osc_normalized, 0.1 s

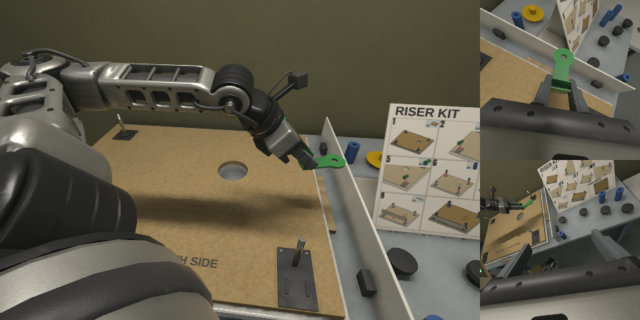R 296 -258 1137, 52 62 -58, 63 -74 -22, 110. L 428 250 961, 61 -36 -70, -50 -86 1, 29. Base. Head 50 38. Camera 96 66 1232, 51 60 -62, 77 -64 0

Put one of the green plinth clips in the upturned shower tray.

[0.002, 0.002, 0.000, 0.000, 0.000, 0.000, -1.00, 0.000, 0.004, 0.000, 0.000, 0.000, 0.000, 1.00, 0.000, 0.000, 0.047, 0.000, 0.000]
